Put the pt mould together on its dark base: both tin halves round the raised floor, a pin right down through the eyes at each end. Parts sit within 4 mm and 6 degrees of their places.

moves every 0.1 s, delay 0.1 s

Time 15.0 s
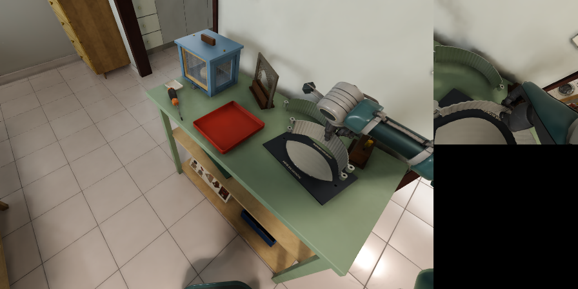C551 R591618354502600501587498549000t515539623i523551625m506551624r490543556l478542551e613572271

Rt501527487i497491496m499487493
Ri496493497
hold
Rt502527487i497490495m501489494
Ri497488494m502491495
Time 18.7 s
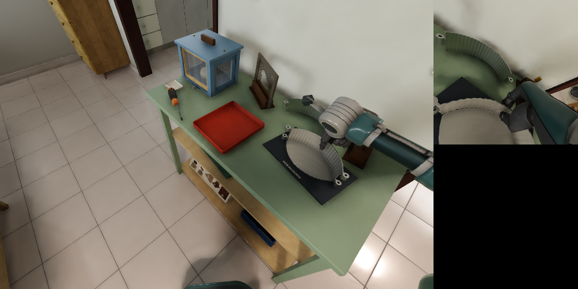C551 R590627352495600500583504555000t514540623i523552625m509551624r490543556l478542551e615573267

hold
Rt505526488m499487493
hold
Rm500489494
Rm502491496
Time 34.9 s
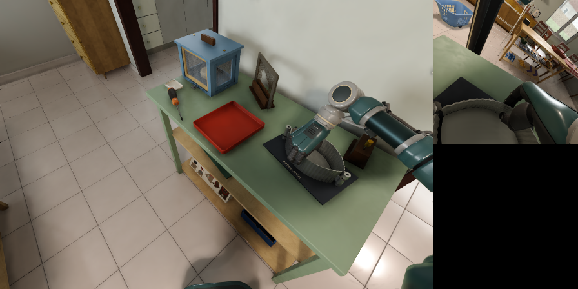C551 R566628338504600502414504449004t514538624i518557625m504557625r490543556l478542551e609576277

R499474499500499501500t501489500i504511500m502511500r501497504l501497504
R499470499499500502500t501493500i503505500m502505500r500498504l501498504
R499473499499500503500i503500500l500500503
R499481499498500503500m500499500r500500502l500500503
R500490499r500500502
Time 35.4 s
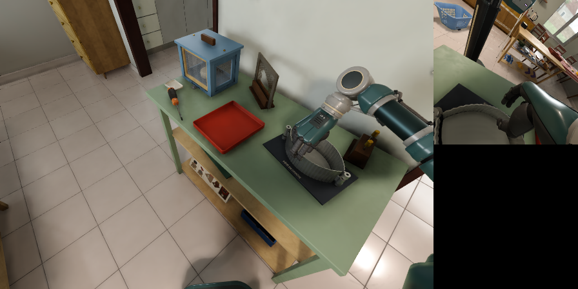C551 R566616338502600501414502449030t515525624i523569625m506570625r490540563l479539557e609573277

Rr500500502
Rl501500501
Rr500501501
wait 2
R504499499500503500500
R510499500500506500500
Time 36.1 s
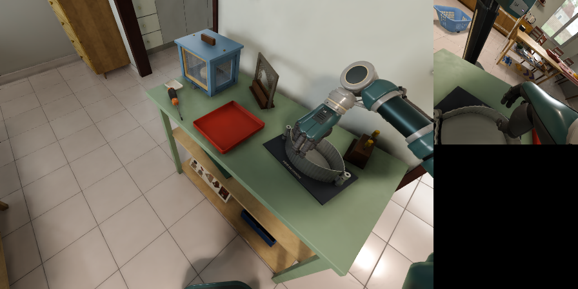C551 R566614337500600500414500449030t515524624i524569625m506569625r490540566l479539560e609573278

R518498500501510500500
R525498500501513500500
R531498500500517500500
R534498501500519500500
R535498501500519500500
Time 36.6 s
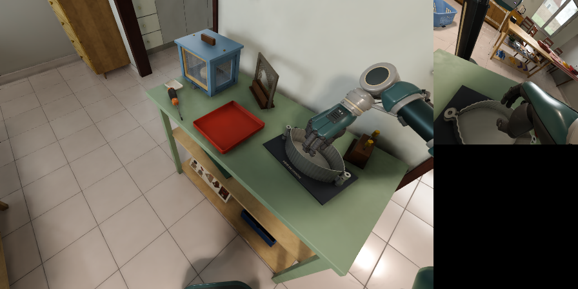C551 R576614338500600500406500466030t515524624i524569625m506569625r490540566l479539560e613571272

R535498501501519500500
R530503500500516500500
R522509500500512500500
R511519499500507499500e502499496
R503524499e500502499
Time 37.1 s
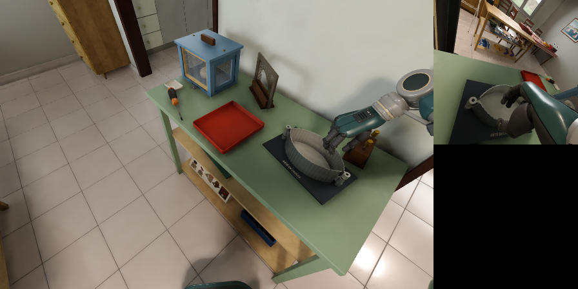C551 R592615339499600500400499494030t515524624i524569625m506569625r490540566l479539560e617567264

R499524498e499504500
R497520497
R495511496
R494504496
R494499496
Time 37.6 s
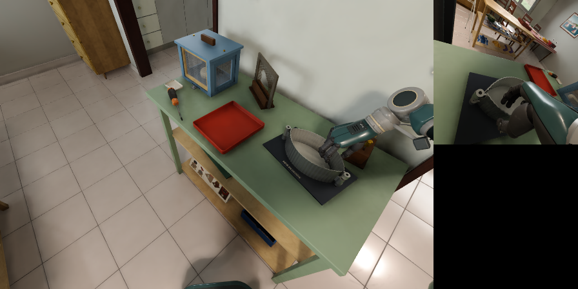C551 R592625338500600500400500497030t515524624i524569625m506569625r490540566l479539560e617569263

R495499496
hold
R498499498
hold
hold
hold
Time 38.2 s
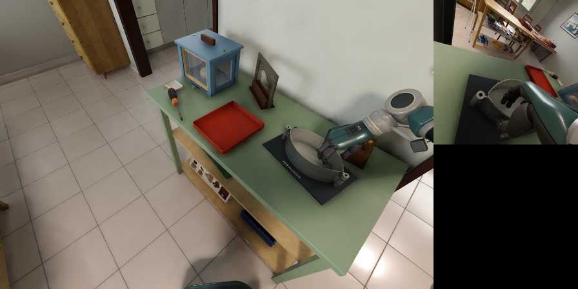C551 R590626337500600500400500497030t515524624i524569625m506569625r490540566l479539560e618568262

R503499502
R506497504
R506488504
R503478502
R501468500
R499465499
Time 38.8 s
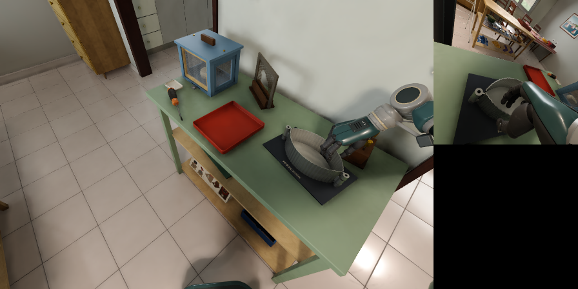C551 R593622339500600500400500497030t515524624i524569625m506569625r490540566l479539560e617568263

R499470499
R499479499
R499489499
hold
hold
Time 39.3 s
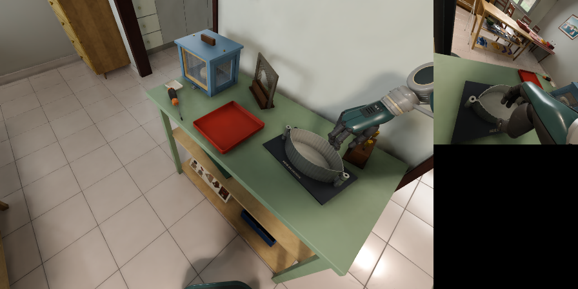C551 R593609339500600500400500497030t515524624i524569625m506569625r490540566l479539560e618565263

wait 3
R499499499t500496501i499505501m500496498
Rt500485502i497517502m499484487
Rt500474501i496529501m499477470
Rt500471498i495528498m500481460
Rt500478497i494518496m501493469
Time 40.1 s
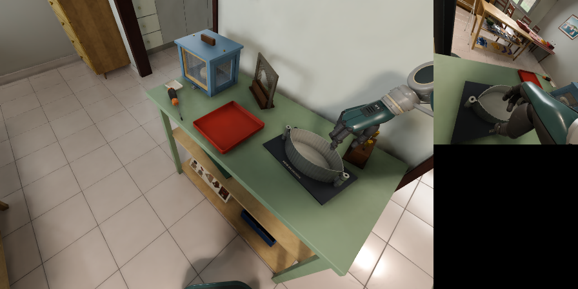C551 R593609339500600500400500497045t515510626i521587628m505552610r490540566l479539560e618565263

Rm501500482
Rm501499492
Rm500499496
R499498499t501506501i500497501m500499498
R500492499500501500500t501512501i500492501
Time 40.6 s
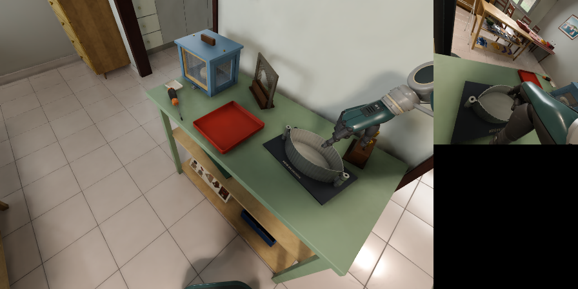C551 R593609339500600500400500497071t515488623i515605624m506544575r490540566l479539560e618565263

R502487500500504500500t500515501i500489501
R507488501500510500500t500513500i500488500
R512493503500516500500t500513500i500488500
R518497505501523500500t500514500i500487500
R522499506501528500500t500508500i500487500
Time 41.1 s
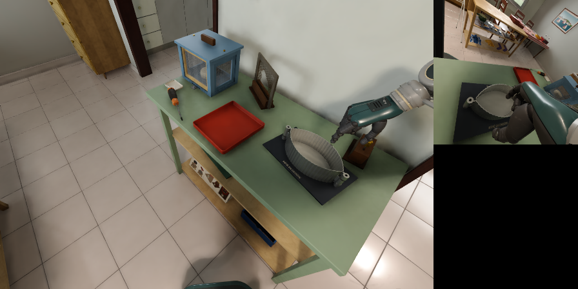C551 R596605340500600500400500509044t515507624i515589625m506544575r490540566l479539560e619564261

R524499506500531500500t500504500i500490500
R524499506500531500500t500502500i500495500
R524499507501532500500i500497500
R524499507501532499500t500503500
R524499507500531499500t500501500i500497500
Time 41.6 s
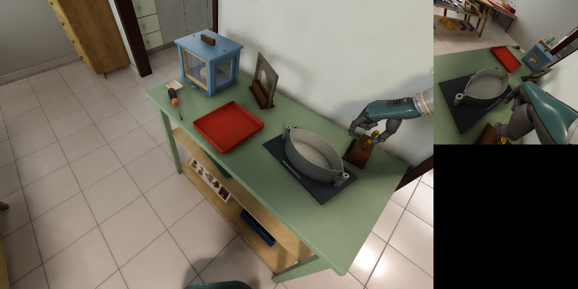C551 R607605344499600500418499557028t515516624i515575625m506544575r490540566l479539560e621558252

R522500506500529500500t500507499i500492499m500500498r500500499l500500499
R519501505501525500500t500501500i500499500m500500499r500500501l500499500
R515503504501520500500i500502500r500500501
R510507503500513499500t500498500m500500501
R505510501500508499500
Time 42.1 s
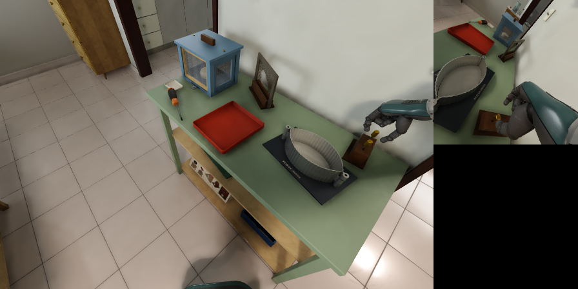C551 R618606347499600500453499588023t515520624i516572625m506544573r490540566l479539560e623553246

R501508500l500501500
hold
hold
hold
hold
R499503498t500504500i500496500
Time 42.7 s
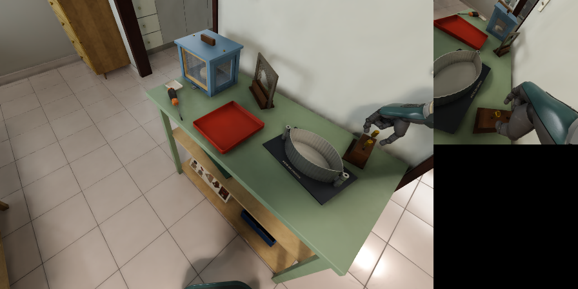C551 R620609348500600500459500591025t515519624i516574625m506544574r490540566l479539560e623553246

R499507498
R499511498t500504500
R499511498t500503500i500496500
R498511498t500503500
R498509499t500503500i500496500
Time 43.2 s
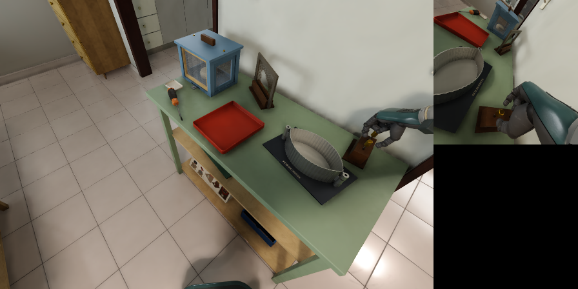C551 R620613347500600500459500591017t515524624i516569625m506544574r490540566l479539560e623553246

R499505499t500503500i500496500
R499502499t500503500i500496500
Rt500503500i500496500
Rt500503500i500496500
Rt500503500i500496500
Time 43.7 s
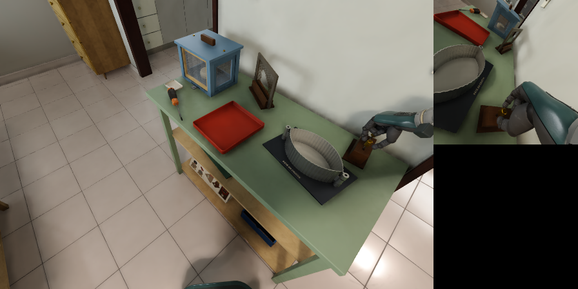C551 R620616347500600500459500591010t515528624i516563625m506544574r490540566l479539560e623554246

Rt500504500i500495500
Ri500495500
Rt499504500i500495500
Rt499502499i500497499
Rt500506498i501494497m500500498r500500498l500500498
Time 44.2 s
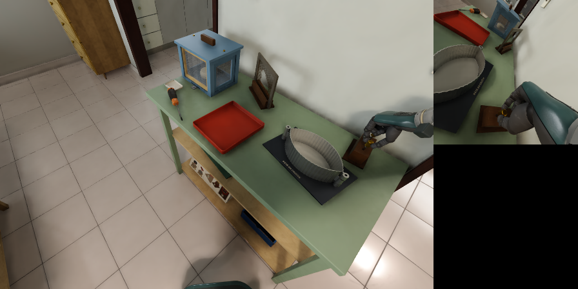C551 R620616347500600500459500591004t515531625i516558626m506544574r490540566l479539560e623554246

Rt501511497i502490496m500500497r500500497
Rm500500497r500500497l501500497
Rt502511497i502490497m500500497r500500497
Rt502511497i502489496m500500497r500500497l501501498
Rm500500497r500500497l501500498
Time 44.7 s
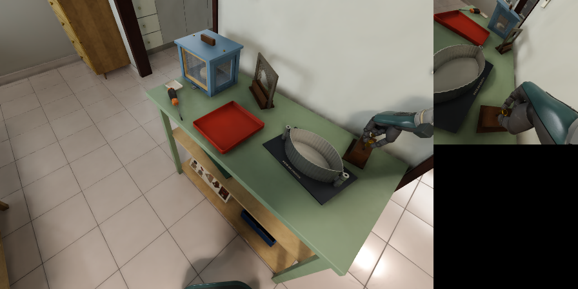C551 R620616347500600500459500591003t515533624i517557625m506544570r490540562l479539556e623554246

Ri501488496m500500497r500500497l500500498
Rt501512496m500500497l500500498
R499495499m500500497r500501497l500500498
R499489499m500500497l500501498
R499481499
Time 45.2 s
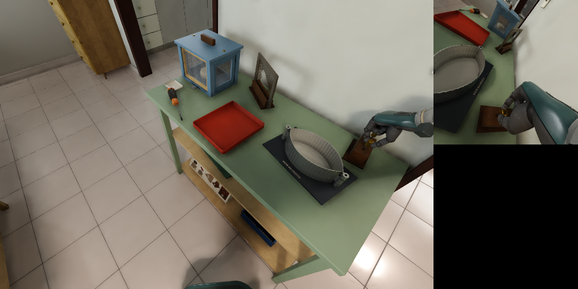C551 R620615347500600500459500591003t515533624i516557625m506544566r490541558l479540553e623554246

R499475499m500501498r500501498l500501499
R499471499
R499469499
R499473499m500500499r499501499l500501499
R499479499500500501500
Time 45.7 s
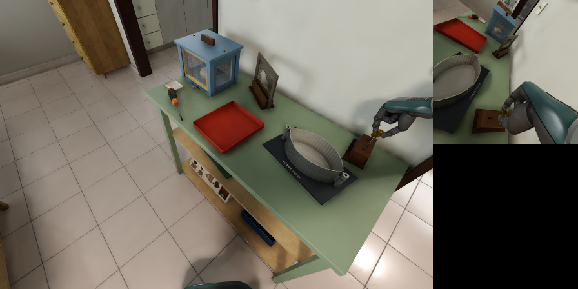C551 R620602348500600500459500591003t515533624i516557625m506545563r490542556l478541552e623552245

R499487499
R499493499
hold
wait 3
R498493498500501500500
R496487496500503500500
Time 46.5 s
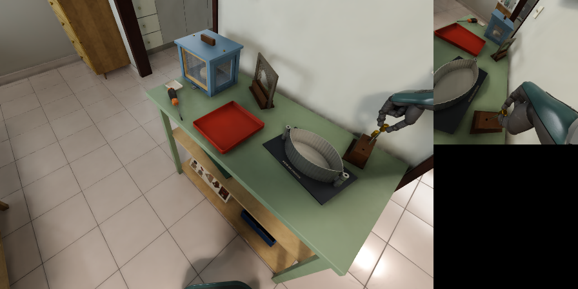C551 R620598347499600500459499591003t515533624i516557625m506545563r490543556l478542551e623552245

R491486491501507500500
R484490485501511500500e502486479
R479495479501514500500
R476497476501516501500
R475500475500517501500
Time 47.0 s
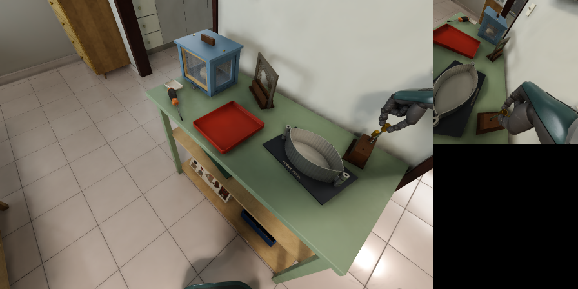C551 R614593342499600501473498596003t515533624i516557625m506545563r490543556l478542551e623546237

R474499476500518502500
R474499476500518502500
R474499475500519502500
R474499475500518502500
R475499476500518502500
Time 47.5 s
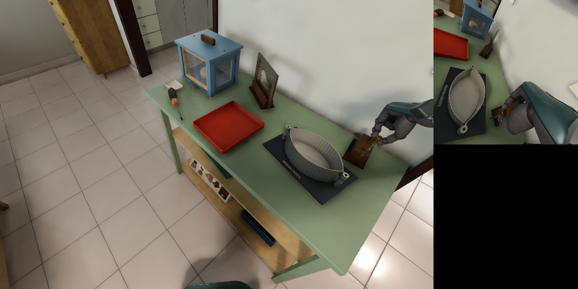C551 R602593330497600502503498600003t515533624i516557625m506545563r490543556l478542551e621535225

R478502479500516501500
R482505483500513501500
R488510490500508501500
R494512495
R497510498
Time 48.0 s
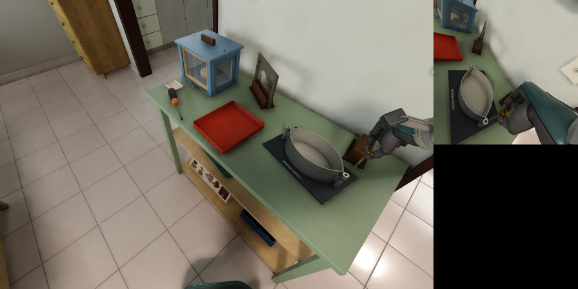C551 R593595321496600503527498596003t515533624i516557625m506545563r490543556l478542551e619530221

hold
R499500500500501500500
hold
hold
hold
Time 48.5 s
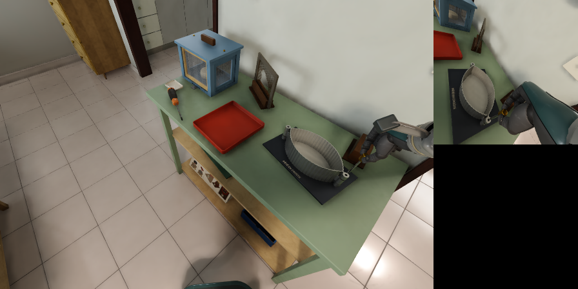C551 R592598321495600503529498596003t515533624i516557625m506545563r490543556l478542551e619530221

R499500499
R499502500
R500505500
R500506500
R499505499
R499505499
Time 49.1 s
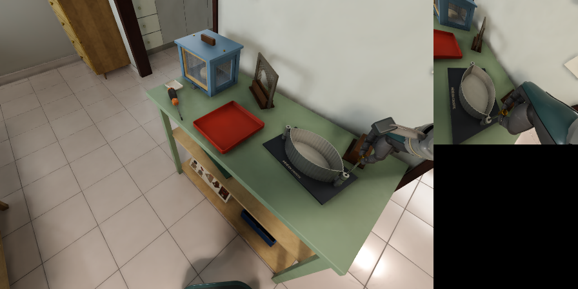C551 R593600321495600503529498596003t515533624i516557625m506545563r490543556l478542551e619531222

R499505499
R499505500
R499505500
R499505500
R499505499
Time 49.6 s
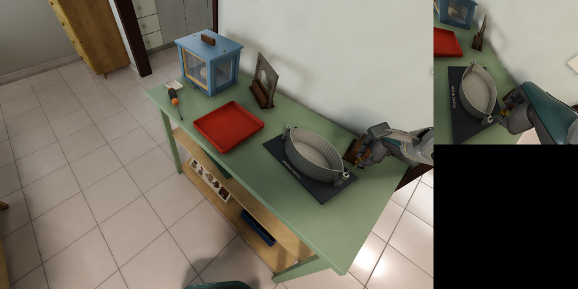C551 R593603321495600503529498596003t515533624i516557625m506545563r490543556l478542551e620531223

R498505499
R498506499
R498506500
R499505500t502511497r500501500
R499505499
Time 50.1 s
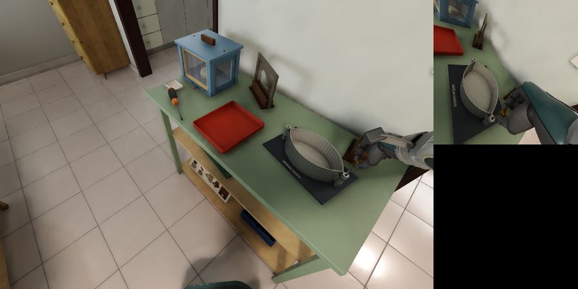C551 R592606321495600503529498596003t515533624i516557625m506545563r490543556l478542551e620532224

R499505499
R499506499
R499505500
R499505499
R499505499
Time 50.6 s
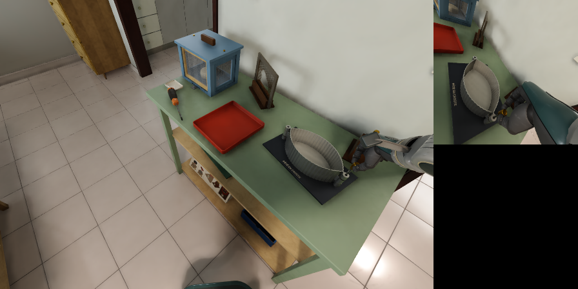C551 R592608321495600503529498596003t516533624i516557625m506545563r490543556l478542551e620533225

R499505499
R499505500
R499505500
R499506499
R499505499
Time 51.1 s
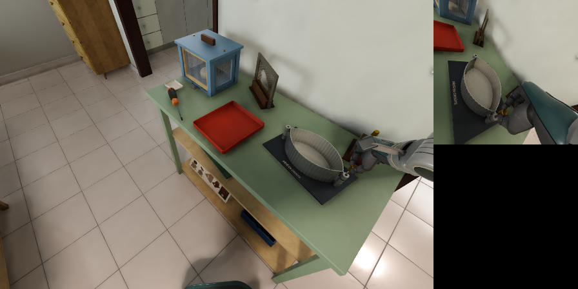C551 R593611321495600503529498596003t516533624i516557625m506545563r490543556l478542551e621534226

R498505499
R499505500
R499506500
R499505499
R499505499
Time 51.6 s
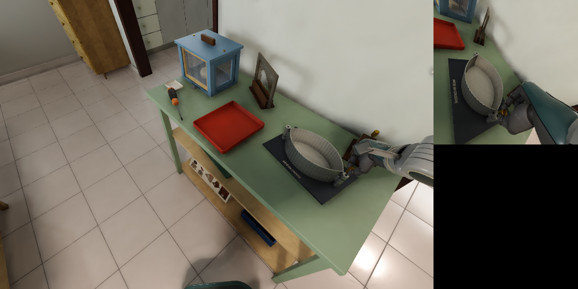C551 R592614321495600503529499596003t516533624i516557625m506545563r490543556l478542551e621535227

R499505499
R499506500
R499505499
R499504499
R499502499
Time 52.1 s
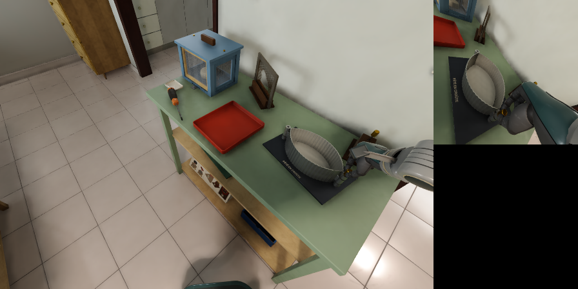C551 R592617321495600503529498596003t516533624i516557625m506545563r490543556l478542551e622536228

R499499500
hold
hold
R499500499
hold
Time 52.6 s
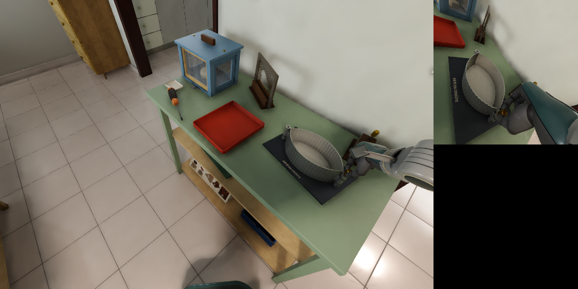C551 R592617321495600503529498596003t516533624i516557625m506545563r490543556l478542551e621536228

hold
Rt500508498i501491497
R499499499t500502499i500497499
Rt500499500i500501500
R499497500t500499500i500502500
R499492500t500499500i500502500
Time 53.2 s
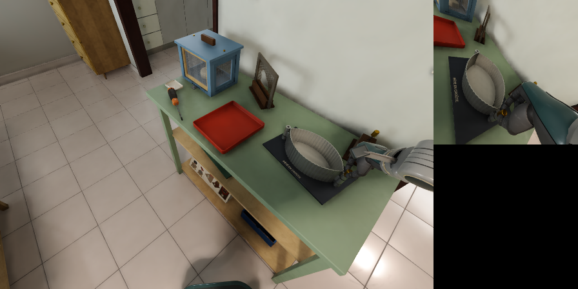C551 R592617321495600503529498596005t516531624i516558626m506545563r490543556l478542551e621536227

R500485500t500498500i499502500
R502475502t500494500i499508500m500500502r500499502l500499501
R506468506500501499500t499489500i499513500m500499505r500498504l501498503
R517476517500504499500t500490500i500513500m500497506r500497505l501498506
R529488529499506499500t500495500m500500505r500499506l500499503
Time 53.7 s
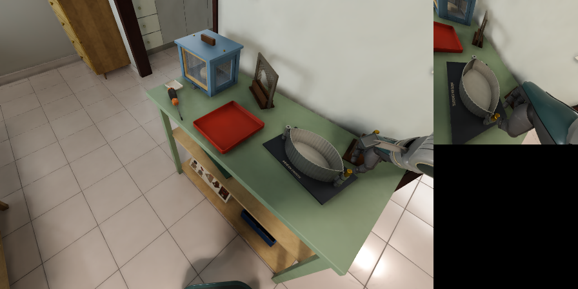C551 R594608322496600503529498596016t516525624i515566626m507545565r490542558l478541552e621533225

R536498536499507499500t500498500m500500506l500500502
R537500537499507499500m500501505r500501503l500500502
R537500536499508499500r500500502
R537499536499508499500r500500502
R536499536500508498500m500500501l501500502
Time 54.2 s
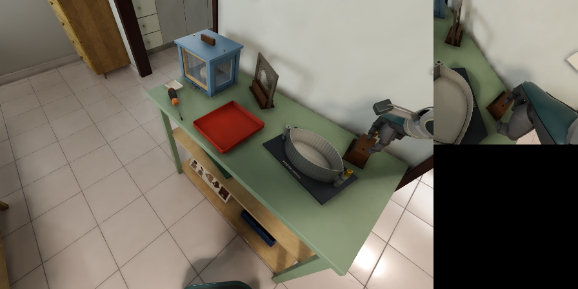C551 R611605339497600501540500592025t515519624i515574626m507544573r490541564l478540557e623543236

R535500535500507498500r500499501
R532502531500506498500
R527505526500505499500l500499501
R518507517500504499500
R510509509
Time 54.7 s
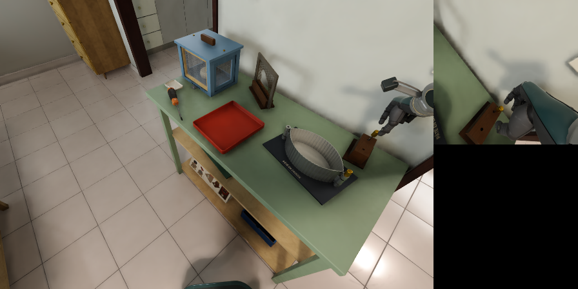C551 R628606356498600500550500587025t515519624i515575626m507544574r490540566l479539559e622557250

R503505503
R501502500
R499499499
hold
hold
R499503499500501499500t500505500i500494500
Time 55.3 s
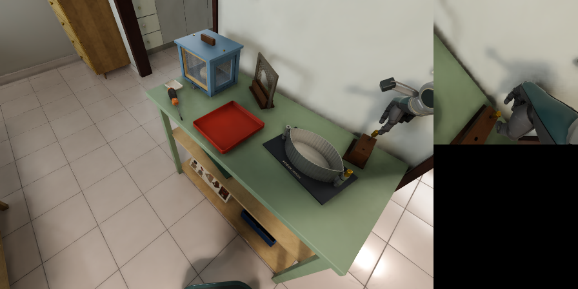C551 R631609358499600500551500586025t515519624i515575626m507544574r490540566l478539560e621560253

R500508499
R499512499i500494500
R500512499t500504500i500494500
R499510499i500494500
R499508499t500503500i500494500
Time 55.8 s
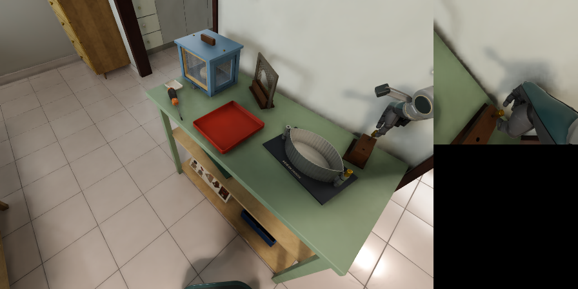C551 R631613358500600500552500585015t516525624i515566626m507544574r490540566l478539560e621561254

R499505499t499504500i500494500
Rt499504500i500494500
Rt500504500i501494500
Rt500504500i501493500
Rt500502500
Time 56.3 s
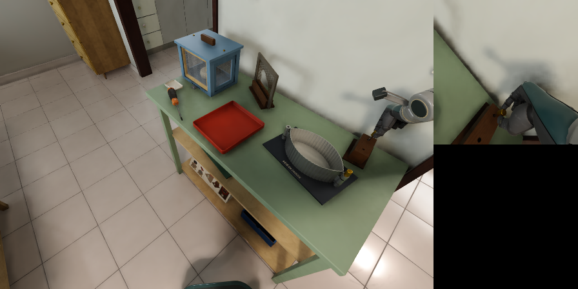C551 R631616358500600500552500585006t515530624i516558626m507544574r490540566l478539560e621562254

Rt501504499i501494498l501500499
Rt501510497i502490495m500500497r500500498l501501498
Rt501514495i502488494r500500497l501500497
Rt501514496m500500497r500500497l501500497
Ri502487495m500500497r500500497l501500497
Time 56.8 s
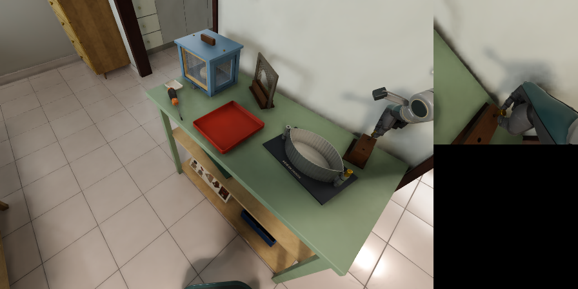C551 R631616358500600500552500585004t515531624i516556625m507544572r490540564l479539557e621562254

Rm500500497r500500497
Ri502487496m500500497r500500497l500500498
hold
Rm500500497r500501497l500500498
hold
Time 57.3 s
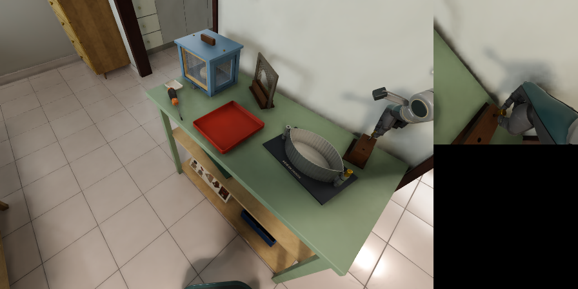C551 R631615358500600500552500585004t515531624i516556626m507544568r490540560l479539554e621562254

R499496499m500500497l500501498
R499490499
R499481499m500501497r499501499l500501499
R498474499
R498471499
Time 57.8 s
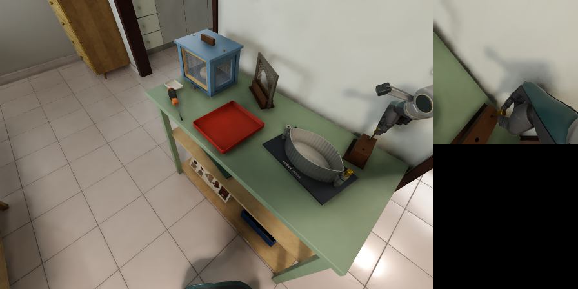C551 R631611358500600500552500585004t515531624i516556626m507545563r490541557l478540552e621561254

R498470499r500501499l500501499
R499473499
R499479499
R499486499
hold
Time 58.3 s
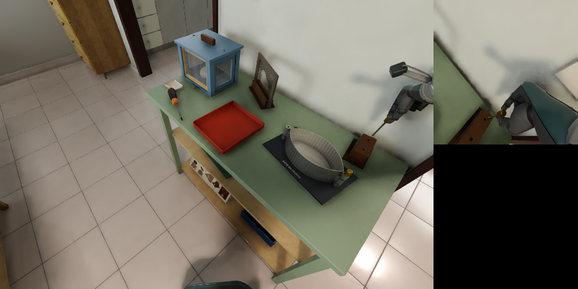C551 R631598358500600500552500585004t515531624i516556626m507545563r490542556l478541551e621559254

hold
Rr500501499
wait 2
R496491499
R490484500
R475484504501498500500
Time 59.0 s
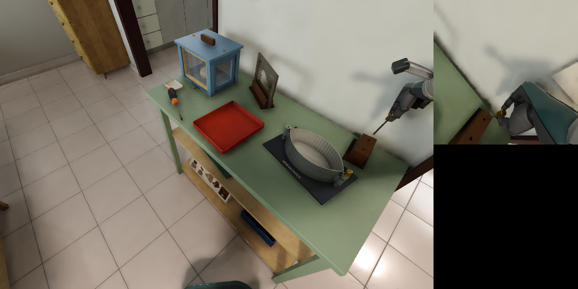C551 R630596358500600500552500585004t515531624i516556626m507545563r490543556l478541551e621559254

R460491506500497499500
R448496509500496499500e495507516
R442498510500496499500
R441499510500495499500
R441500509500495498500
